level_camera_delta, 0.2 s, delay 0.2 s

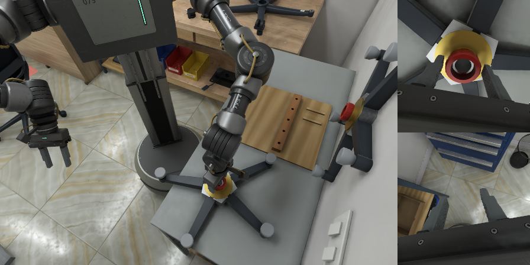R -533 711 360, 2 82 -57, -100 0 -3, 56. L 17 814 320, 0 100 0, -60 0 -80, 67. Camera 884, -6 83 55, 100 7 0

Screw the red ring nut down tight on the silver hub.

R500500500 L501500500500501500475
